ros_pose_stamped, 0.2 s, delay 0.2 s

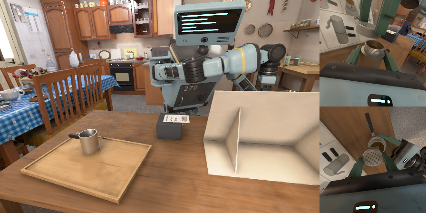R 512 99 139, 2 1 -100, -76 66 -1, 55. L 490 105 72, 22 -97 -7, -97 -22 1, 63. Base. Camera 1019 -518 389, -90 24 -37, 28 96 -3
right_pose: {position: {x: 0.5117, y: 0.0992, z: 0.1389}, orientation: {x: -0.415, y: 0.910, z: 0.001, w: 0.010}}
right_gripper: {position: 0.0553}
left_pose: {position: {x: 0.4902, y: 0.1052, z: 0.0720}, orientation: {x: 0.574, y: -0.453, z: 0.531, w: 0.428}}
left_gripper: {position: 0.0631}
base: {forward: 0.0000, left: 0.0000, turn_left: 0.000}

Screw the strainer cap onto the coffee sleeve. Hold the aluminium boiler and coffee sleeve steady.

right_pose: {position: {x: 0.5127, y: 0.1252, z: 0.1399}, orientation: {x: -0.445, y: 0.895, z: 0.000, w: 0.002}}
right_gripper: {position: 0.0453}
left_pose: {position: {x: 0.4902, y: 0.1056, z: 0.0720}, orientation: {x: 0.574, y: -0.454, z: 0.531, w: 0.428}}
left_gripper: {position: 0.0532}
base: {forward: -0.0001, left: 0.0000, turn_left: 0.000}
